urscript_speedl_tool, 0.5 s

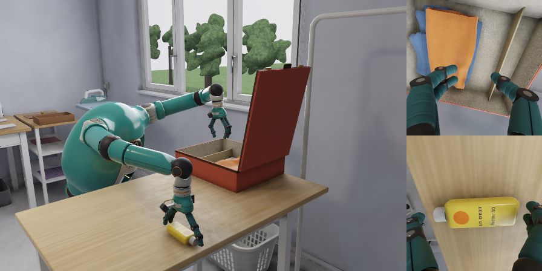R -76 606 1030, -1 100 0, -64 0 77, 126, tips 0 -94 133, 12 93 134, -12 93 134. L 83 433 1704, 8 99 -7, -76 11 64, 61, tips 0 40 145, 12 -38 147, -12 -38 147. Base. Camera 624, 0 25 97, 100 1 0

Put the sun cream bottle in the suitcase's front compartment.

speedl(in_tool([-0.003, 0.000, 0.008, 0.00, 0.00, 0.00]), a=5) # right
rq_move(0) # right
set_thumb([0.000, 0.028, 0.021]) # right
set_index([0.000, -0.027, 0.019]) # right
set_middle([0.000, -0.025, 0.018]) # right
speedl(in_tool([0.000, 0.000, 0.000, 0.00, 0.00, 0.00]), a=5) # left
rq_move(132) # left
set_thumb([0.000, 0.000, 0.000]) # left
set_index([0.000, 0.000, 0.000]) # left
set_middle([0.000, 0.000, 0.000]) # left
set_base([0.000, 0.000, 0.000])
